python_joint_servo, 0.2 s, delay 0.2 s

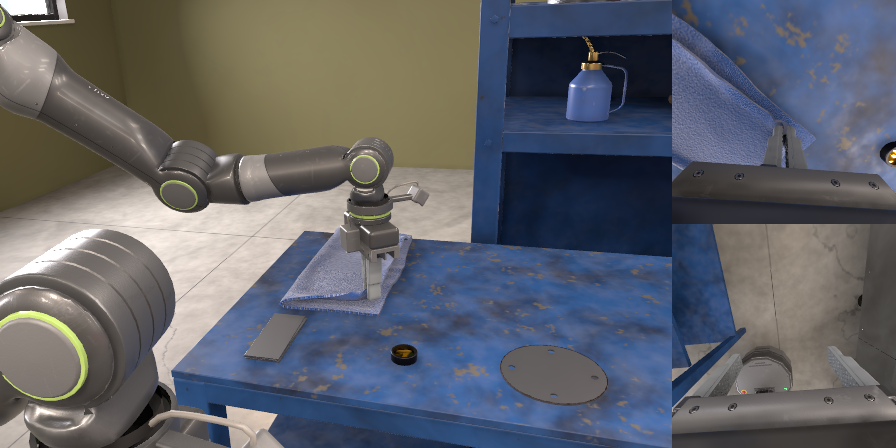R joints 48 11 68 13 -115 8, 641 -234 114, 0 0 -100, 0 -100 0, 110. L joints 40 26 57 23 -98 33, 621 395 24, 0 0 -100, 60 -80 0, 4. Torso joints 835. Camera 830 -433 453, -29 89 -35, 96 29 -4
right.servo_j([0.839, 0.195, 1.192, 0.234, -2.008, 0.143])
right.gripper.move(0.110)
left.servo_j([0.696, 0.453, 0.998, 0.405, -1.716, 0.568])
left.gripper.move(0.004)
torso.move(0.835)

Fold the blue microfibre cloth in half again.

right.servo_j([0.840, 0.195, 1.191, 0.234, -2.007, 0.143])
left.servo_j([0.696, 0.454, 0.996, 0.406, -1.716, 0.567])
left.gripper.move(0.020)
